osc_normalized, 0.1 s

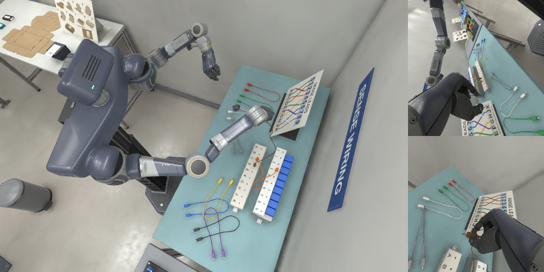R 624 147 234, 1 -7 -100, 41 91 -6, 1, tips 17 36 124, 18 58 125, 7 45 63, -10 44 55, -22 42 51. L 401 371 308, 57 -10 -82, 17 99 0, 10, tips 15 -29 124, 15 -65 126, 7 -44 74, -10 -41 66, -21 -39 60. Base. Camera 522 -411 1222, -15 42 -89, 99 11 -12

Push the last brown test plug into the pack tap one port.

[0.096, 0.014, 0.060, 0.000, -0.112, -0.019, 1.00, 0.000, 0.000, 0.000, 0.000, 0.000, 0.000, 0.000, 0.000, 0.000, 0.000, 0.000, 0.000, 0.000, 0.000, 0.000, 0.000, 0.000, 0.000, 0.000, 0.000, 0.000, 0.79, 0.000, 0.000, 0.000, 0.000, 0.000, 0.000, 0.000, 0.000, 0.000, 0.000, 0.000, 0.000, 0.000, 0.000, 0.000, 0.000, 0.000, 0.000]
